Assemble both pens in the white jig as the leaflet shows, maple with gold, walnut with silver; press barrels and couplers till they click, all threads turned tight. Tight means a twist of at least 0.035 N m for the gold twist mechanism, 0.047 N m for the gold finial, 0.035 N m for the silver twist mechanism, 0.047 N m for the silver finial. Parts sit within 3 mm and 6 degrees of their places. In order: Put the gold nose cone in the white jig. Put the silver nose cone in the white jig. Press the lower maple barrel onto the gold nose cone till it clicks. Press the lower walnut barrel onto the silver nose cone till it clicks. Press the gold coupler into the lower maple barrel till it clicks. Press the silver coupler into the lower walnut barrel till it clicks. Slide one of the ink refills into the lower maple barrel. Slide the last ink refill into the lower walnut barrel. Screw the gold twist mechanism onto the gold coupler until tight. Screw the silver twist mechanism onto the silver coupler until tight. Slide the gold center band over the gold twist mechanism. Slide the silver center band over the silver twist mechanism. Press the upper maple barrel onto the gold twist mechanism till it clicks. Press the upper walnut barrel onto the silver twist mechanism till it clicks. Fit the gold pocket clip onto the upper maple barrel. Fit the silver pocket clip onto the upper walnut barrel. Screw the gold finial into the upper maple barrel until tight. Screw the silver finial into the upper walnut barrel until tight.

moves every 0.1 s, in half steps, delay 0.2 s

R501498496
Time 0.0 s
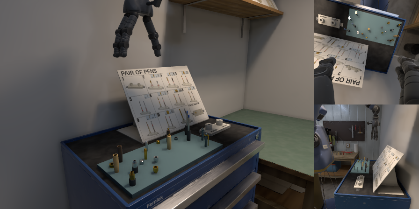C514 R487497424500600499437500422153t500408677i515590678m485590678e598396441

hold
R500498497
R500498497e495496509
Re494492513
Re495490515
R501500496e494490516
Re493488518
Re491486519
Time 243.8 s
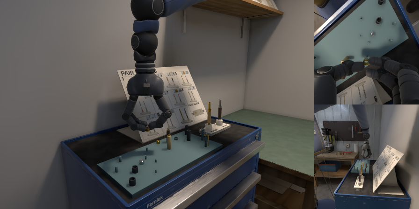C514 R494556401499600500400499496005t500484659i515513661m485509659e578425453

R574474561501480498500e590482533
R574474561500480497500e590486530
R572474560500480497500e590490527
R575474560501480498500e595490524
R574472561501482498500e598490521
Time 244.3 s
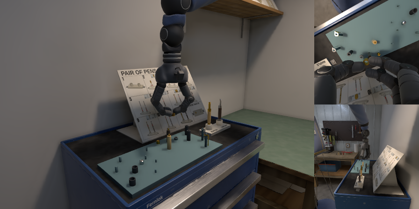C514 R517549421500600500403500474005t500484659i515513661m485508659e609418465

R575474560500484497500e593494517
R572474560501486498500e598496516
R569476557501488498500e593500512
R565480551500490497500e583504508
R554486544501494498500e569508506
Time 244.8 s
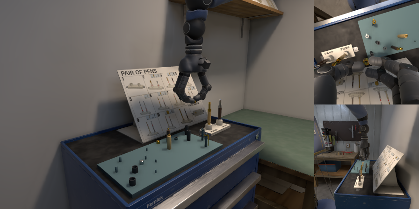C514 R538543439499600500409499459005t500484659i515513661m485508659e637416469

R545490536501498498500e559510506
R533498526e539510504
R521504515
R510502506
hold
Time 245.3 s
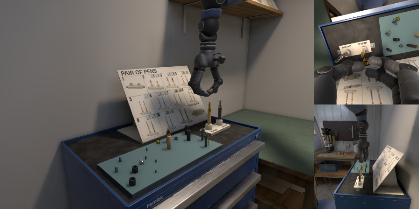C514 R550541450500600500411500455005t500484659i515513661m485508659e651418470

hold
hold
R501500496
R501504496
R501508496
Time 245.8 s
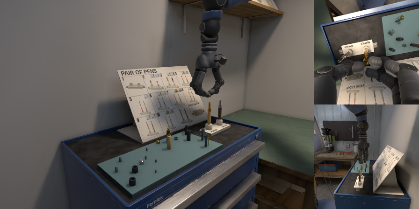C514 R551541451500600500411500455005t500484659i515513661m485508659e651418470

R502508494
R502508494
R501508493
R501508493
R501506496
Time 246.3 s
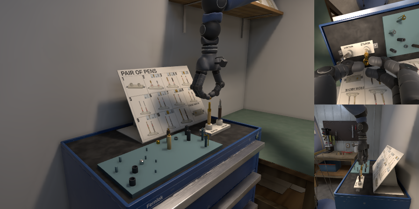C514 R552544450500600500411500455005t500484659i515513661m485508659e651420471

R503504497
R500502497
R500500497
hold
R501500496
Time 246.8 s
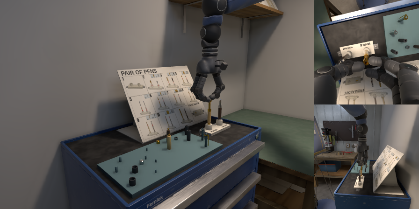C514 R552546450500600500411500455005t500484659i515513661m485508659e651421471

hold
hold
R500498497
R500500497
hold
R501500496
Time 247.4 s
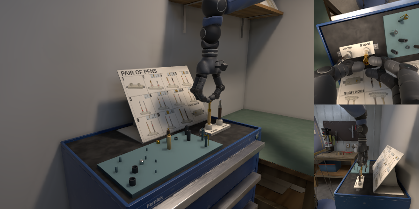C514 R552547450500600500411500455005t500484659i515513661m485508659e650421471

R501504496
R501508496
R500508497
R501508498
R501508498e500504500
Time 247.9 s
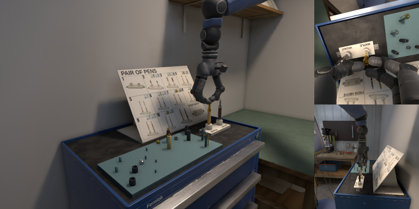C514 R552549450500600500411500455005t500484659i515513661m485508659e650423472

R501508496
R501506496
R500508497
R500508497
R501508496
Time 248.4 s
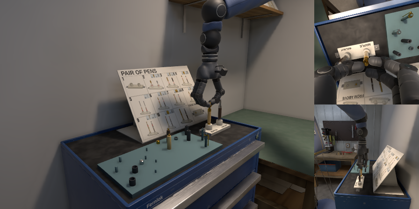C514 R552552450500600500411500455005t500484659i515513661m485508659e649423472

R503504497
R503502497
R500502497
R500496497
hold
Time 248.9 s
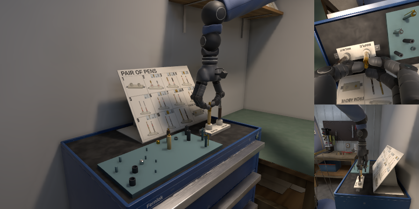C514 R552554450500600500411500455004t500484659i515513661m485508659e649424472

hold
hold
hold
hold
Ri500497499
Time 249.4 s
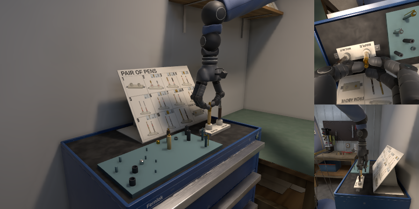C514 R552554450500600500411500455004t500484659i515513660m485508659e649424472

Rt500501500i500499500
Rt500499500i500501500m500501500
Rt500497500i500502500m500503500
Rt500496500i500504500m500504500
Rt500496500m500504500
Rt500499500m500506501
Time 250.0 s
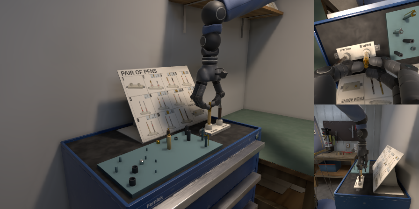C514 R552554450500600500411500455009t500482659i515515661m485510659e649424472

Rt500501500m500505501
R501494496t500499500i500503500m500507501
R501480496t500496499i500505499m500508500
R498466496500496500500m500506500
R492454491500478500500t500497500
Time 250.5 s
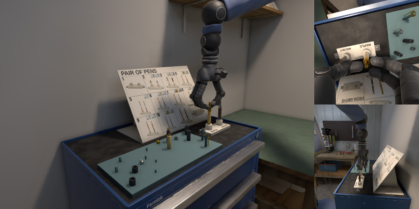C514 R552552450500600500411500455017t500479659i515519661m485518660e650424472

R482452484500458500500
R471472475500434500500e468474491
R465496470501416498500e456478493
R465508470501408498500e451488495
R470512471500406500500e461492496
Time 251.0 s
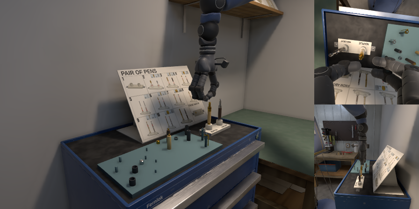C514 R547545445500600500442500418024t500476659i515522660m485522660e644417470

R477510472500406500500e467492495
R481510473500408500500e467494495
R481510476500410500500e476514503
R481510476500410500500e484528510
R483512477500410500500e480518504
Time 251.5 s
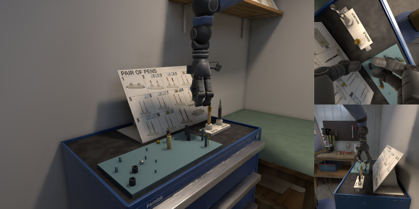C514 R540549439500600500528500404024t500476659i515522660m485522660e633415468

R484510478500410500500e476502498
R486510477500408500500e476496495
R486510477500408500500e476494495
R487510481500406500500e476496495
R487510484500408500500e478496495
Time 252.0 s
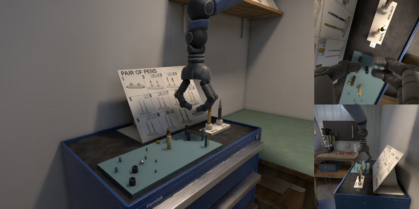C514 R535552433500600500592500461024t500476659i515522660m485522660e625415467

R487512484500408500500e477496493
R486512483500406500500e477492493
R486512485500408500500e472496492
R483512486500408500500e472496492
R482514484500406500500e469494489
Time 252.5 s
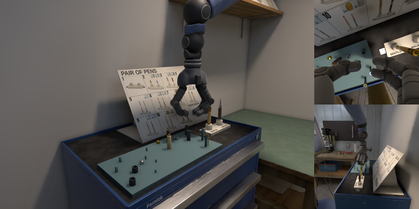C514 R531557429500600500588499548024t500476659i515522660m485522660e617413464

R481514486500408500500e469494489
R479514485500408500500e465496488
R476518485500408500500
R470524482500412500500e472542508
R467526480500424500500e480574523
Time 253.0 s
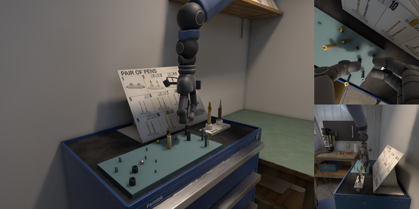C514 R525562426500600500517499599024t500476659i515522660m485522660e606410460

R476526482500454500500e481558516
R483522486500482500500e479530503
R491512489
R497502492
hold
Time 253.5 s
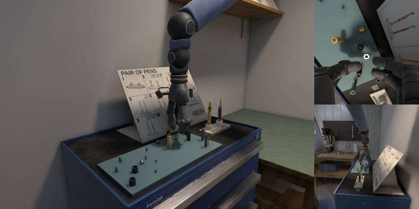C514 R519569423501600500479500598024t500476659i515522660m485522660e600421462

hold
R500508500
R498518499
R498522499
R498522499
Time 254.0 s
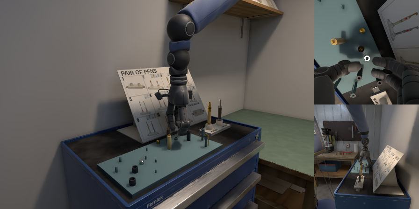C514 R519571422501600500480500598024t500476659i515522660m485522660e599423463

R500520497
R500514497e505532512
R501506498
hold
hold
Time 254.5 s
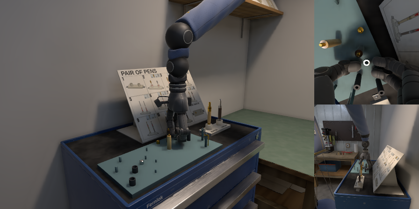C514 R519576423501600500480500598024t500476659i515522660m485522660e599429464

Rt500506500i500496500m500496500
Rt500507500i500495500m500495500
hold
R500498497t500504500i500495500m500495500
Rt500503500i500495500m500495500
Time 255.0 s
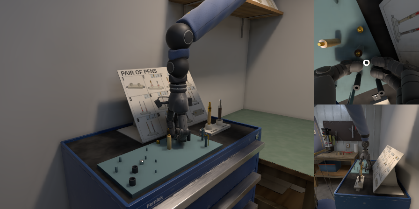C514 R519576423500600500480500598014t500482659i515518660m485518660e598428464

Rt500503500i500495500m500495500
Rt500500499i500500501m500495500
Rt500498499i500501500m500495500
Rm500495500
Rt500501500i500499499m500500499
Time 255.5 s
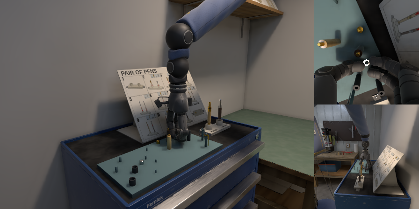C514 R519576423500600500480500598007t500484659i515515661m485511660e598429464

Rt500503499i500497499m500500499
Rt500504499i500496499m500500499
hold
hold
R501482496500508500500t500503499m500499500
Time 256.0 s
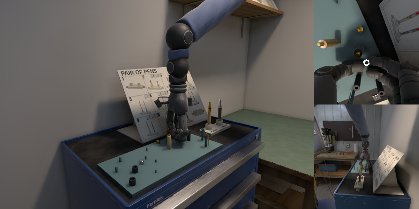C514 R519576423500600500480500598005t500484658i515514660m485509659e598429464

R501464496500518500500i500497499
R500446494502536501500
R501434493502554501500i500496498m500499500
R499426492500570500500e526474501
R499422492498584499500e524474500
